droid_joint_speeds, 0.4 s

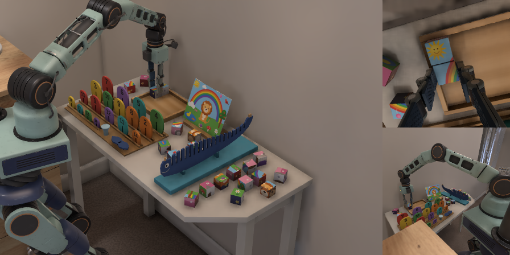R joints -28 64 8 57 -8 59 23, 584 345 54, -1 0 -100, 23 -97 0, 35. Torso joints 336. Base. Camera -292 -1671 1312, 38 74 -55, 89 -45 1

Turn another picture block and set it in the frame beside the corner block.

[0.00, -0.01, 0.00, 0.00, 0.00, 0.00, 0.00, 0.67, 0.000, 0.000, 0.000, 0.000]
